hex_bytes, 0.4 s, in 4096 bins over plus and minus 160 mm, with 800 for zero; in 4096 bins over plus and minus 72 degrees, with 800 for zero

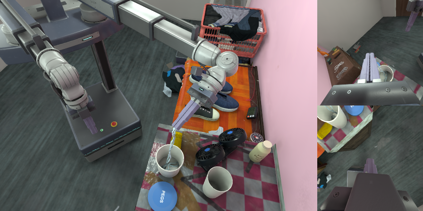R -245 620 357, 11 98 -18, -85 0 -53, 0. L 54 500 305, -64 47 -61, -54 28 79, 1. Camera 912, -1 80 61, 100 1 0

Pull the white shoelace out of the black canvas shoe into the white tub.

800800800800800800FF5800800800800800800FEC
